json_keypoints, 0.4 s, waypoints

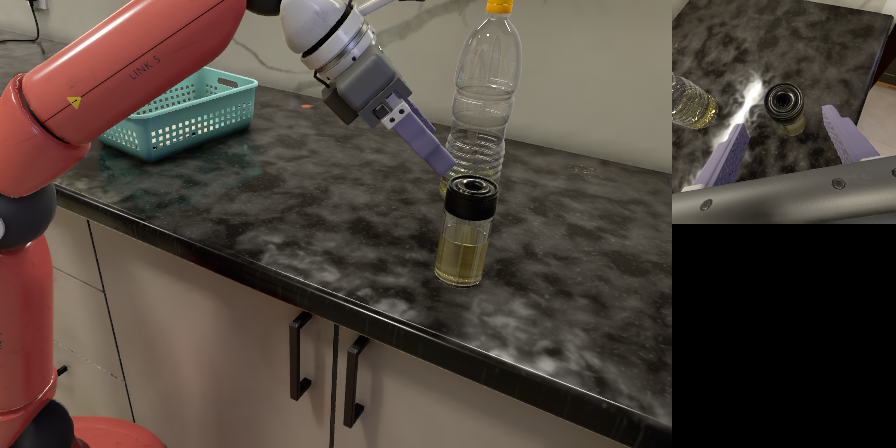R 549 -104 1007, 69 -15 -71, -21 -98 0, 75. Camera 312 -568 1209, 25 83 -50, 96 -27 3
{"arm": {"points": [466.1, -86.3, 1091.5, 559.0, -57.4, 1006.7, 539.4, -150.4, 1006.8]}}

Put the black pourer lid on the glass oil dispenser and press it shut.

{"arm": {"points": [413.2, -75.6, 1106.1, 505.8, -46.6, 1021.0, 486.1, -139.5, 1020.9]}}
